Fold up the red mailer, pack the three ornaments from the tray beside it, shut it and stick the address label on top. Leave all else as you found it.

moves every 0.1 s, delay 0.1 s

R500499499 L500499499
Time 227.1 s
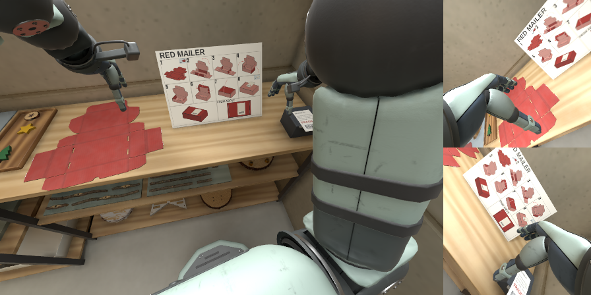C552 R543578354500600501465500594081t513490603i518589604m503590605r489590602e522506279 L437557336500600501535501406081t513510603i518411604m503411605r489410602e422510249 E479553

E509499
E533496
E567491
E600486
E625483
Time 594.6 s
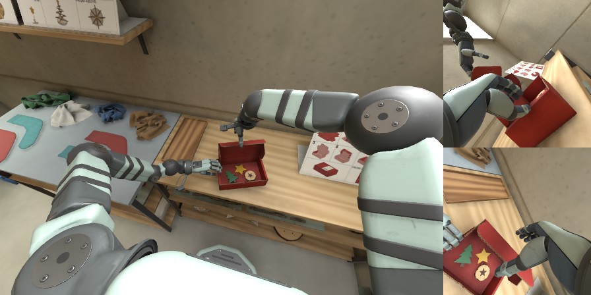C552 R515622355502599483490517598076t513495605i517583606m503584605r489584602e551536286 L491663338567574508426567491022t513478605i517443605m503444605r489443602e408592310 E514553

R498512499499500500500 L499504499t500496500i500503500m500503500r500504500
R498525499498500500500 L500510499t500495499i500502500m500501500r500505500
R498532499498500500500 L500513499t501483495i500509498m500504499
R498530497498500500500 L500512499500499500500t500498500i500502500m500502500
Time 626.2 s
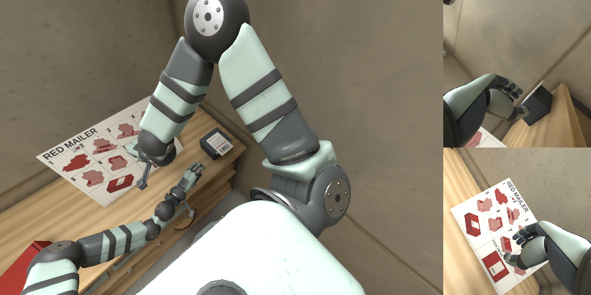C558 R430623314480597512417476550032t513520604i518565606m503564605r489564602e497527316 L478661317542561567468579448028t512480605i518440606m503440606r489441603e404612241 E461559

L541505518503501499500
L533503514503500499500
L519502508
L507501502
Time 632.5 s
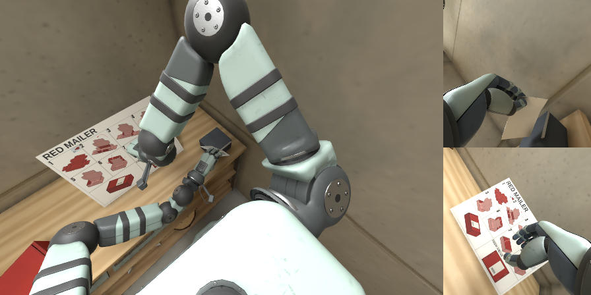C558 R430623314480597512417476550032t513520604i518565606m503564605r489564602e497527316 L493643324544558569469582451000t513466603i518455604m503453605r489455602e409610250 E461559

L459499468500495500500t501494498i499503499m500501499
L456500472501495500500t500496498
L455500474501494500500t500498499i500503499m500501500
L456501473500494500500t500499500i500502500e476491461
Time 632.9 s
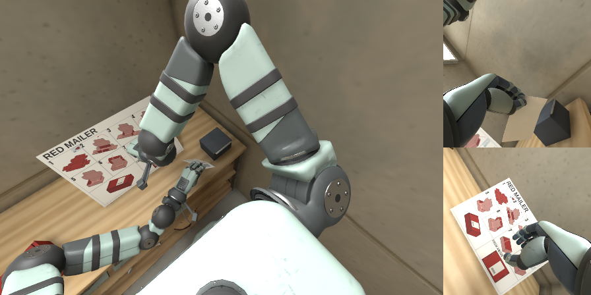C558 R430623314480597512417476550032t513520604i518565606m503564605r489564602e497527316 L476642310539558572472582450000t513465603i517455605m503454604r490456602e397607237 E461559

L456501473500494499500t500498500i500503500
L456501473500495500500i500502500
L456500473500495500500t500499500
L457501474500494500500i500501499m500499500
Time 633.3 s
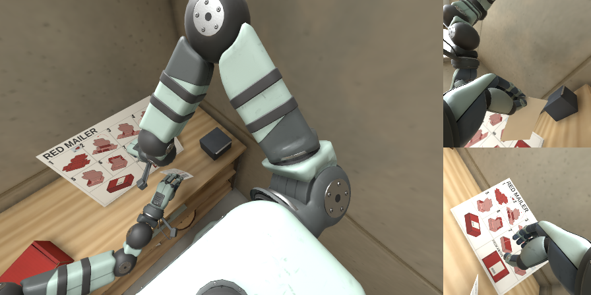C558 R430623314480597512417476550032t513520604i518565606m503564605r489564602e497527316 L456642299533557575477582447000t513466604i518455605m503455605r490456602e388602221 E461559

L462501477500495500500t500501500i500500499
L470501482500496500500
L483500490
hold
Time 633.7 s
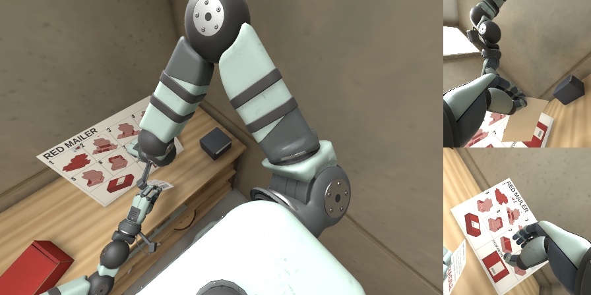C558 R430623314480597512417476550032t513520604i518565606m503564605r489564602e497527316 L440643290527557577481582446000t512467604i518455605m503454605r490456602e383596208 E461559

hold
Li500500501
hold
hold
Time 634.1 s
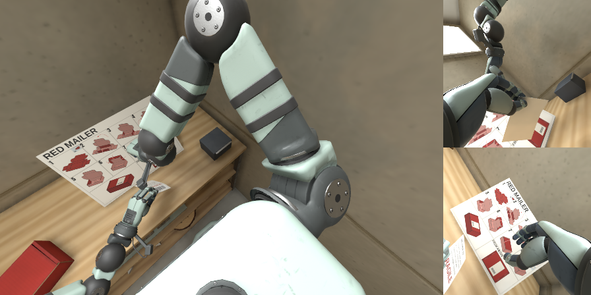C558 R430623314480597512417476550032t513520604i518565606m503564605r489564602e497527316 L438643289527557577481582446000t512467604i518455605m503454605r490456602e383595206 E461559

B500502500
B499508501
B499518503
B498528505
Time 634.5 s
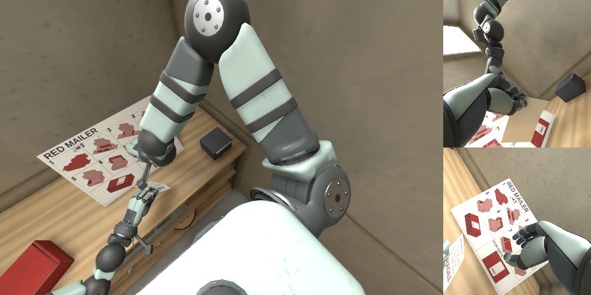C558 R430623314480597512417476550032t513520604i518565606m503564605r489564602e496527315 L438643289527558577481582446000t512467604i518455605m503454605r490456602e382595206 E461559

B498536506
B497544508
B496551509
Lt500501500 B496556509
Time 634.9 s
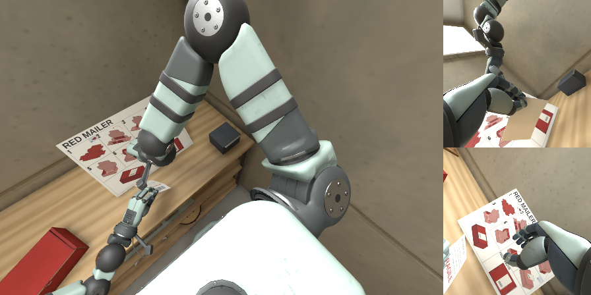C558 R430623314480597512417476550032t513520604i518565606m503564605r489564602e497527315 L438643289527557577481582446000t512467604i518455605m503454605r490456602e382595206 E461559

B496559510
B496562511
Lt500501501i500498500m500499501r500496500 B495563511
B495563511
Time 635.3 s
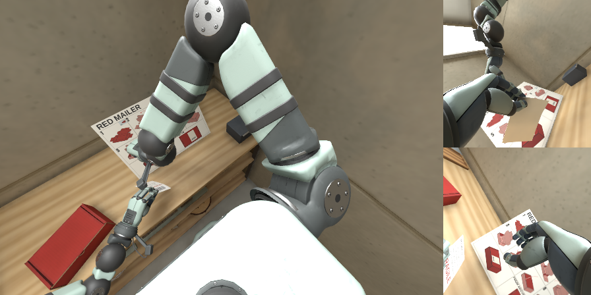C558 R430623314480597512417476550032t513520604i518565606m503564605r489564602e497527316 L438643289527557577481582446001t512468604i518455605m503454605r490456602e383595206 E461559

Lm500499500 B501484497
hold
Lt501500500
hold
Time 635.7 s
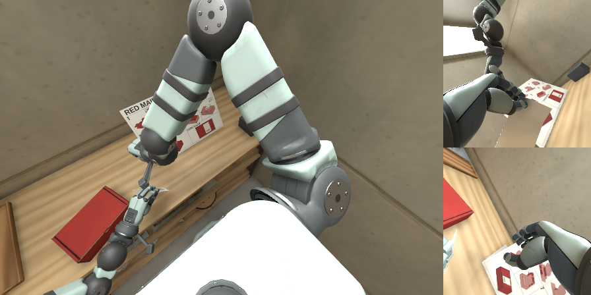C556 R437623319483597515416478549032t513520604i518565606m503564605r489564602e516528331 L446644296528555579484584448003t512469605i518453605m503453605r490452602e399597222 E461560

hold
hold
Lt500500499
hold
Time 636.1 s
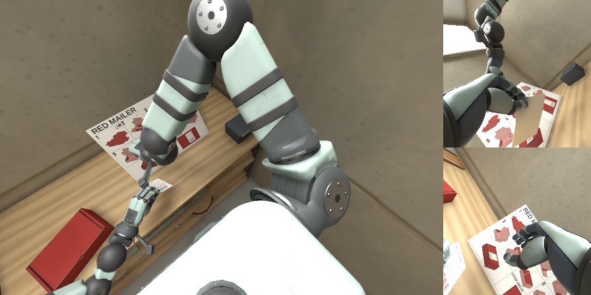C559 R427622311478597510417476551032t513521604i518565606m503564605r489564602e489526308 L435642285526559576480581444003t513469605i518453605m503453605r490452602e375594198 E461559

hold
hold
R511501511 L510500511 B501498500
R500502503
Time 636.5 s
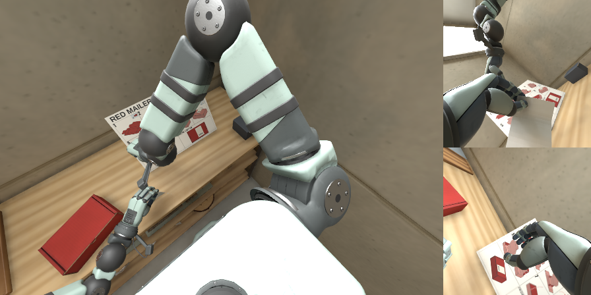C558 R431622316480597513417476550032t513521604i518565606m503564605r489564602e499527319 L439643290527557578481582446003t513469604i518453605m503453605r490452602e384595210 E461560

hold
R494498492501499499500
Lt499500501
hold
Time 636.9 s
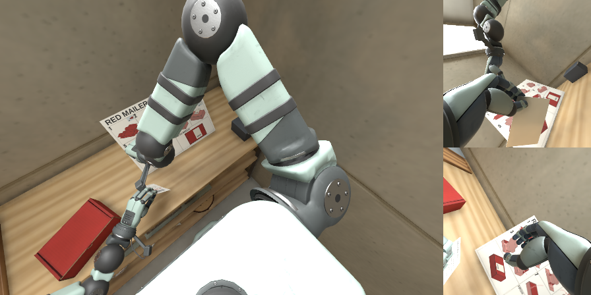C558 R429623313480597512417477550032t513521604i518565606m503564605r489564602e497527315 L437643288527557577482582446003t513469604i518453605m503453605r490452602e383595206 E461559

hold
E510500
R500500499 E533499
E564498
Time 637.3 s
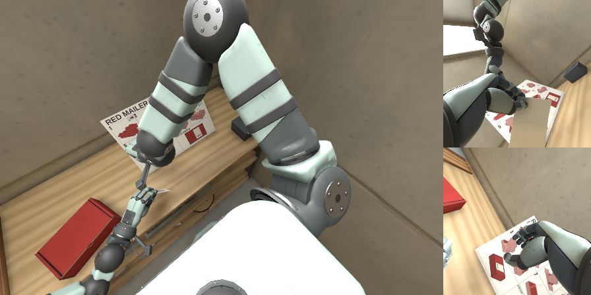C558 R430623314480597512417477550032t513521604i518565606m503564605r489564602e497527315 L437643289527557577481582446003t512469605i518453605m503453605r490452602e382595206 E461559

E597497
E625496
Lt500500499 E646496
E657495
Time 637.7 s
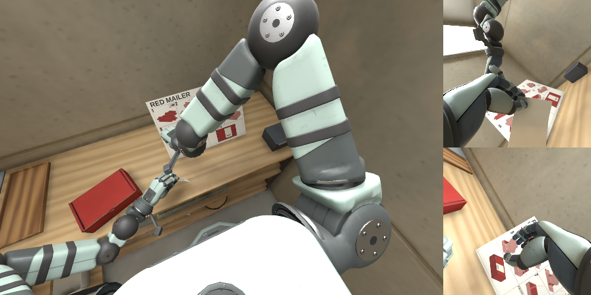C558 R460623331486597518438477575032t513521604i518565606m503564605r489564602e524527310 L459643305552557564464582455003t512469605i518453605m503453605r490452602e380595246 E481559

E659495
E650496
E632496
E605497
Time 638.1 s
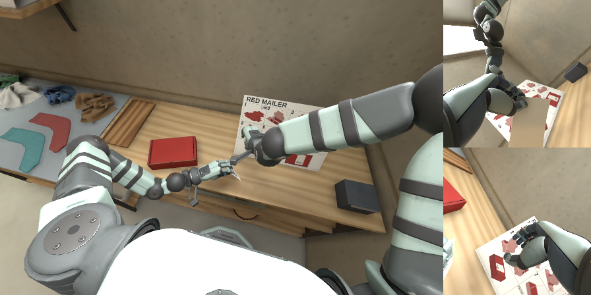C557 R528623332500597523498477597032t513521604i518565606m503564605r489564602e565527276 L511644313580557518444582487003t512469604i518453605m503453605r490452602e412595315 E519558

E572498
hold
Lt501500501
hold
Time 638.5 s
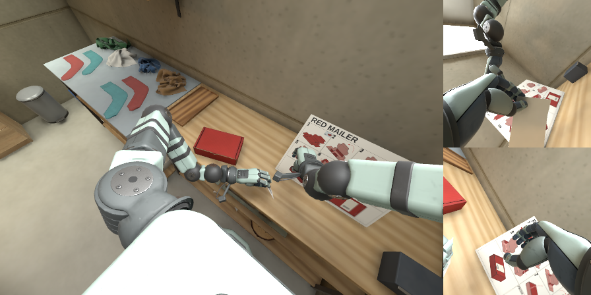C556 R562623314508597522534477591032t513521604i518565606m503564605r489564602e576527248 L539644302581557488443582508003t512469604i518453605m503453605r490452602e448595340 E540557

hold
hold
hold
hold
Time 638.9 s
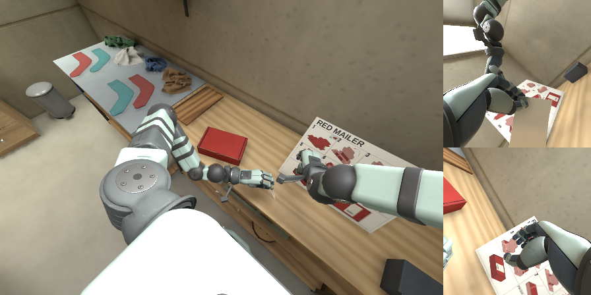C556 R564623313509597522535477591032t513521604i518565606m503564605r489564602e577527247 L540644301581557486443582510003t513469605i518453605m503453605r490452602e450595341 E542557

hold
Li500505498
hold
hold
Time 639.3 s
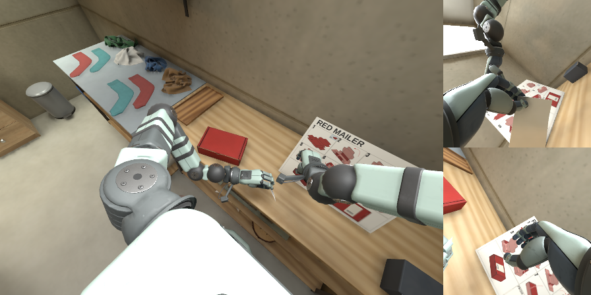C556 R564623313509597522535477591032t513521604i518565606m503564605r489564602e577527247 L540644301581557486443582510003t513469605i518454605m503453605r490452602e450595341 E542557

hold
Li499502499
Li500501499
hold
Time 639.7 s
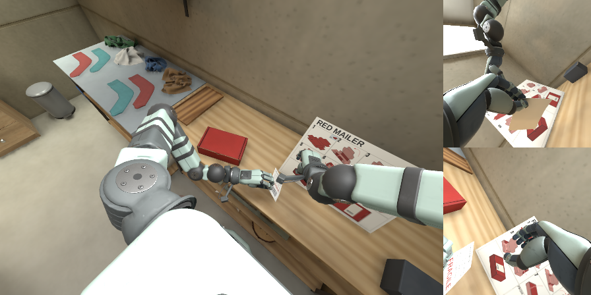C556 R564623313509597522535477591032t513521604i518565606m503564605r489564602e577527247 L540644301581557486443582510001t513469605i518458604m503453605r490452602e450595341 E542557

hold
Li500501500
hold
hold
